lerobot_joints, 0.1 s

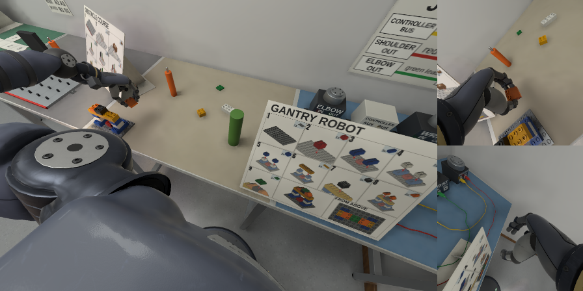R joints 132 38 -114 105 96 -114 132, 484 -259 327, -2 -1 -100, 20 -98 0, 46, tips 15 16 124, 23 77 125, 6 77 126, -10 40 66, -22 39 60. L joints 66 121 -89 103 119 -35 -34, 300 619 113, 0 0 -100, -100 1 0, 25, tips 15 -28 124, 23 -69 125, 6 -68 125, -10 -43 56, -22 -42 51. Torso joints 719. Base. Head 37 56. Camera 107 42 556, 44 33 -83, 60 -80 0
{"right_j1.pos": 131.8, "right_j2.pos": 38.3, "right_j3.pos": -114.0, "right_j4.pos": 105.1, "right_j5.pos": 95.8, "right_j6.pos": -113.7, "right_j7.pos": 132.2, "right_grip.pos": 48, "right_thumb_x.pos": 14.6, "right_thumb_y.pos": 15.8, "right_thumb_z.pos": 124.2, "right_index_x.pos": 23.4, "right_index_y.pos": 76.9, "right_index_z.pos": 125.3, "right_middle_x.pos": 6.4, "right_middle_y.pos": 77.5, "right_middle_z.pos": 125.5, "right_ring_x.pos": -10.2, "right_ring_y.pos": 40.0, "right_ring_z.pos": 66.0, "right_little_x.pos": -21.7, "right_little_y.pos": 38.6, "right_little_z.pos": 59.7, "left_j1.pos": 66.2, "left_j2.pos": 121.1, "left_j3.pos": -88.9, "left_j4.pos": 102.8, "left_j5.pos": 119.0, "left_j6.pos": -34.9, "left_j7.pos": -33.9, "left_grip.pos": 26, "left_thumb_x.pos": 15.2, "left_thumb_y.pos": -27.9, "left_thumb_z.pos": 124.0, "left_index_x.pos": 23.5, "left_index_y.pos": -68.6, "left_index_z.pos": 125.1, "left_middle_x.pos": 5.5, "left_middle_y.pos": -67.7, "left_middle_z.pos": 125.2, "left_ring_x.pos": -9.9, "left_ring_y.pos": -43.3, "left_ring_z.pos": 55.8, "left_little_x.pos": -21.7, "left_little_y.pos": -41.9, "left_little_z.pos": 50.6, "t1.pos": 718.9, "forward.pos": 0.0, "left.pos": 0.0, "turn_left.pos": 0.0, "pan.pos": 36.9, "tilt.pos": 56.4}

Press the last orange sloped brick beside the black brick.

{"right_j1.pos": 131.8, "right_j2.pos": 38.2, "right_j3.pos": -114.0, "right_j4.pos": 105.1, "right_j5.pos": 95.7, "right_j6.pos": -113.7, "right_j7.pos": 132.2, "right_grip.pos": 48, "right_thumb_x.pos": 14.7, "right_thumb_y.pos": 15.4, "right_thumb_z.pos": 124.2, "right_index_x.pos": 23.5, "right_index_y.pos": 77.0, "right_index_z.pos": 125.2, "right_middle_x.pos": 6.4, "right_middle_y.pos": 77.6, "right_middle_z.pos": 125.5, "right_ring_x.pos": -10.3, "right_ring_y.pos": 40.7, "right_ring_z.pos": 65.3, "right_little_x.pos": -21.5, "right_little_y.pos": 38.6, "right_little_z.pos": 59.7, "left_j1.pos": 66.8, "left_j2.pos": 128.0, "left_j3.pos": -91.1, "left_j4.pos": 103.3, "left_j5.pos": 120.4, "left_j6.pos": -34.3, "left_j7.pos": -32.8, "left_grip.pos": 11, "left_thumb_x.pos": 19.1, "left_thumb_y.pos": -62.9, "left_thumb_z.pos": 108.3, "left_index_x.pos": 21.4, "left_index_y.pos": -49.8, "left_index_z.pos": 119.1, "left_middle_x.pos": 5.1, "left_middle_y.pos": -49.2, "left_middle_z.pos": 117.3, "left_ring_x.pos": -10.0, "left_ring_y.pos": -43.5, "left_ring_z.pos": 55.6, "left_little_x.pos": -21.2, "left_little_y.pos": -41.5, "left_little_z.pos": 51.4, "t1.pos": 718.9, "forward.pos": 0.0, "left.pos": 0.0, "turn_left.pos": 0.0, "pan.pos": 36.7, "tilt.pos": 56.4}
